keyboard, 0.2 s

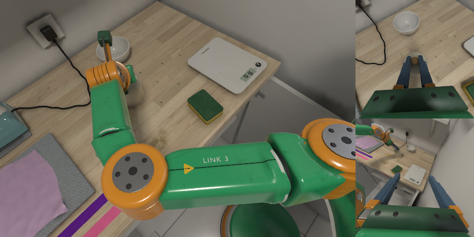R 350 167 327, -77 50 40, 40 -11 91, 80. L -194 424 389, -19 72 67, 96 1 27, 20. Camera 1434, -8 86 50, 100 9 0

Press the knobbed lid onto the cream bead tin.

R> a2 w1 L> a1 r1 w1 z15
